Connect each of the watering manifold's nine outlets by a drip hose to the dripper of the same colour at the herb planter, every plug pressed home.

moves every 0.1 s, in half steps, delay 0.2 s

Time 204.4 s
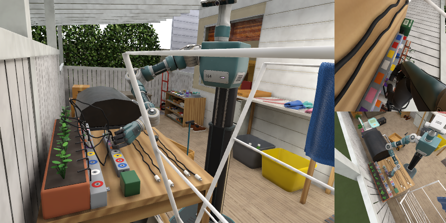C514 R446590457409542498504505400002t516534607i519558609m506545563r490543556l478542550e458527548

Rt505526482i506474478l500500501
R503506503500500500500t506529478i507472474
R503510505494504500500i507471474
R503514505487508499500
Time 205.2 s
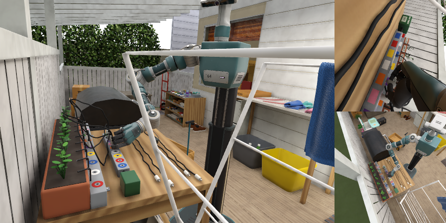C514 R445591458410543499499496400000t516536606i518558609m506545563r490544556l478542551e460530549

R510522506489508499500
R511518503489506499500
R510520499489506499500t507527479i508470475
R508522498491506498500
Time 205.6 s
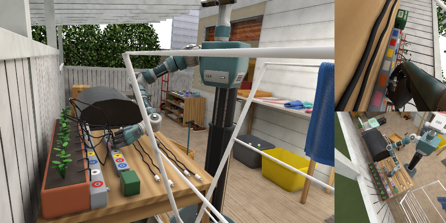C514 R446592458410543501492486401000t515537606i518559609m506545563r490544556l478542551e462534548

R504524501491506498500
R501524504491506498500e507512494
R503526505491506498500
R505526505491506498500
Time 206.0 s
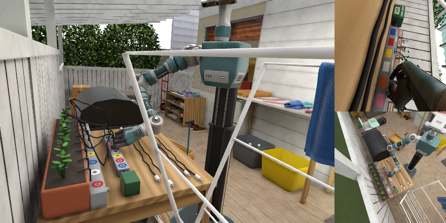C514 R446593458410543501488477403000t512538605i518560609m506545563r490544556l478542551e463536547

R505526503495504497500
hold
hold
hold
